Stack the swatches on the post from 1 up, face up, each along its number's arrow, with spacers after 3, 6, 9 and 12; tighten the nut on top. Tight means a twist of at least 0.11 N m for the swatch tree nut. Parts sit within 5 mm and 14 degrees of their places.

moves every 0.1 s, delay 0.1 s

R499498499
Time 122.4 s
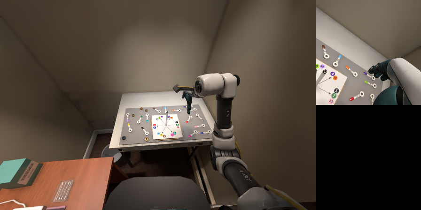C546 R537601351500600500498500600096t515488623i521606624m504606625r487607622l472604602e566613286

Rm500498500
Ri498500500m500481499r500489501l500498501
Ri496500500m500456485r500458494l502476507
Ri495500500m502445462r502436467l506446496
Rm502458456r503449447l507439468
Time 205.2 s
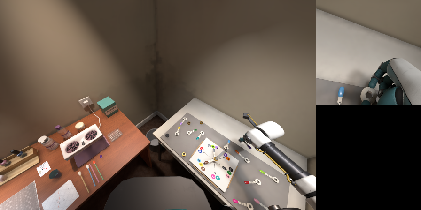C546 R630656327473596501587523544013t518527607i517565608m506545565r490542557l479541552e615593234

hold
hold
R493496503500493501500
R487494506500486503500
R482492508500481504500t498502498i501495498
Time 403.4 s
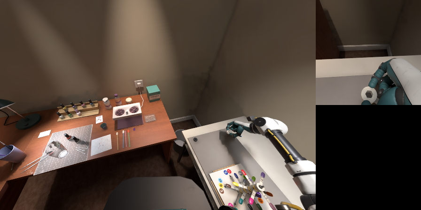C546 R611654340449585486516525595013t517527606i517566608m506545565r490542558l478541552e612596245

R466478542502522495500
R467479538502521495500
R467479534503521495500
R468479531503521495500
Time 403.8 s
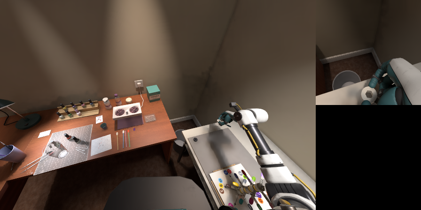C546 R599646356453588501543522588013t517527606i517566608m506545565r490542558l478541552e601609253

R469479527503521495500
R469478525503521495500
R470478523504521495500
R470477521504521495500
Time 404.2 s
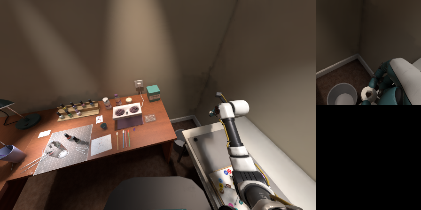C546 R588638367461590517567515573013t517527606i517566608m506545565r490542558l478541552e582619264

R470477519504521495500
R470477518504520495500
R470477516504520495500
R472478514503518495500
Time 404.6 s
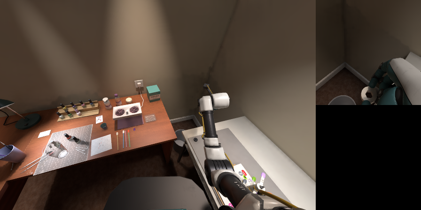C546 R577630375473591532585507553013t517527606i517566608m506545565r490542558l478541552e559623275

R475481511503516496500
R481485508502512496500
R486488506502509497500
R491491503501505498500
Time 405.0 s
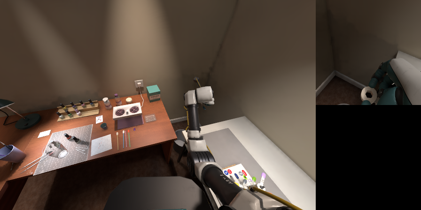C546 R570624380484591539593501536013t517527606i517566608m506545565r490542558l478541552e543620282

R495495501
R498498499500501500500
R499498499
hold
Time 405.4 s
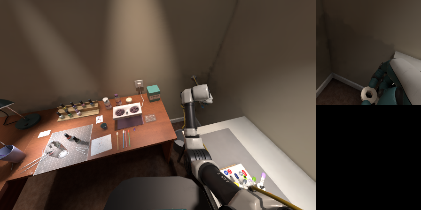C546 R568622381487591540595500532013t517527606i517566608m506545565r490542558l478541552e539618284

hold
B500502495
B499505487
B498510477
B498514467
